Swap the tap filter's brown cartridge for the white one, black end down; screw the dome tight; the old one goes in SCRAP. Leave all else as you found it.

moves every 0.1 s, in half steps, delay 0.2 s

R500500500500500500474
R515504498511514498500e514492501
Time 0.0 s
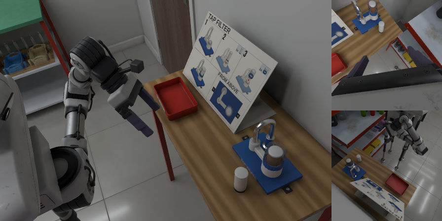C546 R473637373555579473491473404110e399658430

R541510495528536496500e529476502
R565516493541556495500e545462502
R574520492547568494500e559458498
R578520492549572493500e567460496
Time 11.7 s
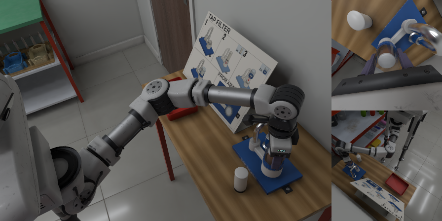C546 R555684366500600500520500598057e475646404

R500500500500394500500e489456497
R500500500500378500500
R500500500499376498500
R500500500499374498500
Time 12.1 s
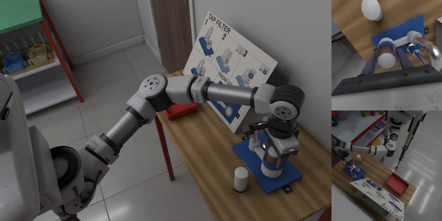C546 R555684366500600500469500595057e474642403

R500500500499374498500
R500500500499374498500
R500500500499374498500
R500500500499374498500e497496502
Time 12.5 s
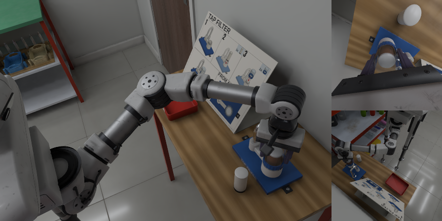C546 R555684366499600500406499535057e474638402

R500500500499376498500
R500500500501376497500
R500500500501374497500
R500500500501374497500
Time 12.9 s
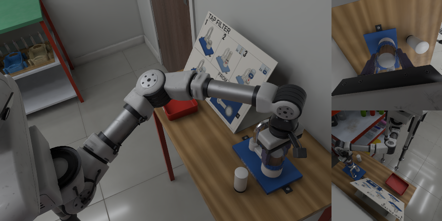C546 R555684366499600500414499449057e473636402

R500500500501374497500
R500500500501374497500
R500500500501374497500e493488500
R500500500501374497500e497506506
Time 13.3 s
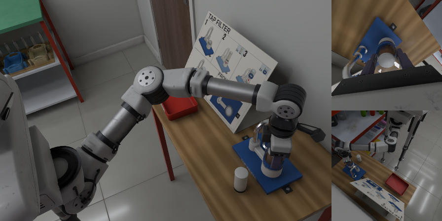C546 R555683366498600499487499401057e473632401

R500500500501374497500e499508505
R500500500501374497500
R500498500502374499500e498500501
R500498500502376499500e499502503
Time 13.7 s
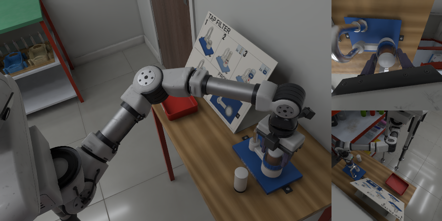C546 R555683366499600499569500428057e472631401

R500498500502376499500
R500496500502374499500e500498500
R500496500502392499500
R500496500502438499500
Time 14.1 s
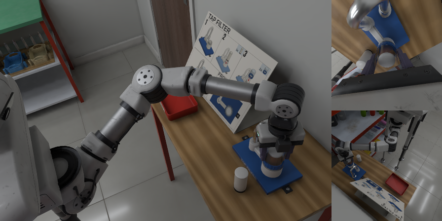C546 R555683366500600499600500509057e472630401

hold
hold
R500500500500500500500
hold
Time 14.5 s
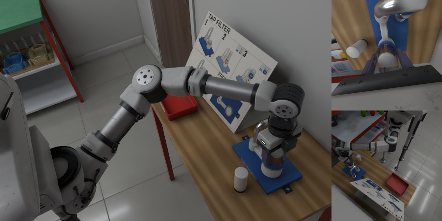C546 R555683366500600499589500546057e472630401

hold
hold
R500500500500500500513
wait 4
R500498500502532499500
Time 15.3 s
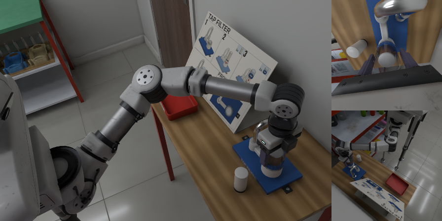C546 R555683366500600499589501546070e472630401

R500498500502580499500
R500498500503614501500
R500500500501624502500
R500500500501626502500
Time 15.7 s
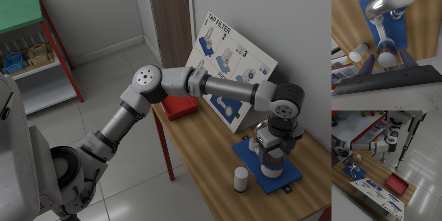C546 R555683366500600499598500522070e472631401

R500502500500626500500
R500500500500626500500
R500500500500624500500
R500500500502624499500
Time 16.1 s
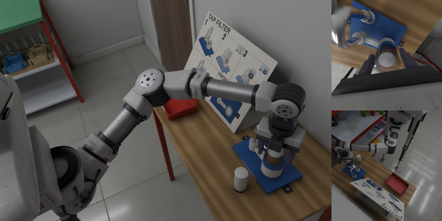C546 R555683366500600500578500438070e473636402

R500502500502626499500
R500500500503626501500
R500500500501626502500
R500500500501626502500
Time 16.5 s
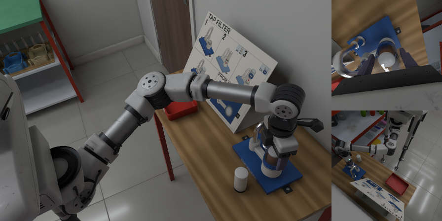C546 R555683366500600500500500400070e474639403

R500500500500626500500
R500500500500626500500
R500502500501624502500
R500502500503624501500e499492498
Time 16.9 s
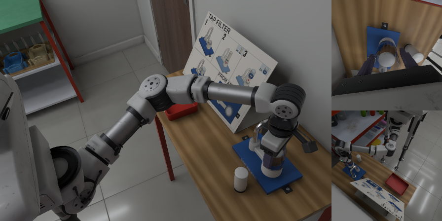C546 R555683366500600500422500438070e475642403

R500500500502626499500
R500498500500626500500
R500500500501626502500
R500502500501626502500
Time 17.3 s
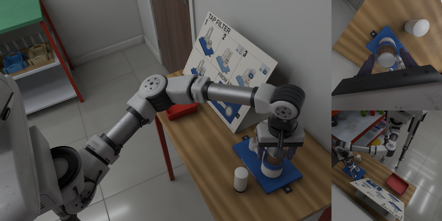C546 R555683366501600500402500522070e474642403

R500502500503624501500e500498500
R500500500502594499500e496482500
R500500500500546500500
hold
